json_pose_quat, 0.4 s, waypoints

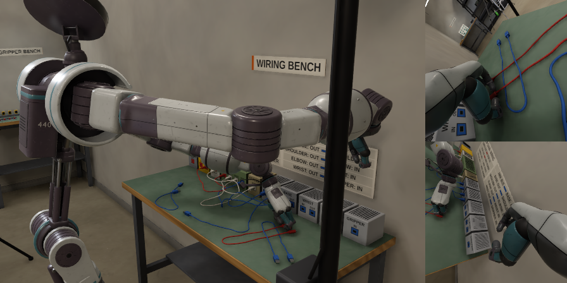R 762 -584 304, 15 -13 -98, 63 77 0, 14, tips 24 34 133, 26 83 136, 9 55 93. L 678 -333 2, 27 -10 -96, 27 96 -2, 10, tips 24 -37 133, 26 -80 135, 9 -54 93. Base. Camera -370 -1276 739, 58 77 -27, 80 -60 -2
{"right": {"position": [0.762, -0.584, 0.304], "rotation": [0.094, 0.334, 0.937, -0.034], "gripper": 0.014, "thumb": [0.024, 0.034, 0.133], "index": [0.026, 0.083, 0.136], "middle": [0.009, 0.055, 0.093]}, "left": {"position": [0.678, -0.333, 0.002], "rotation": [0.143, 0.132, 0.981, -0.031], "gripper": 0.010, "thumb": [0.024, -0.037, 0.133], "index": [0.026, -0.080, 0.135], "middle": [0.009, -0.054, 0.093]}, "base": [0.000, 0.000, 0.000]}

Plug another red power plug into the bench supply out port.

{"right": {"rotation": [0.094, 0.330, 0.939, -0.035], "thumb": [0.024, 0.033, 0.133], "index": [0.025, 0.082, 0.135]}, "left": {"position": [0.679, -0.334, 0.000], "rotation": [0.144, 0.132, 0.980, -0.028], "gripper": 0.007, "thumb": [0.024, -0.041, 0.133], "index": [0.026, -0.078, 0.136]}, "base": [0.000, 0.000, -0.001]}
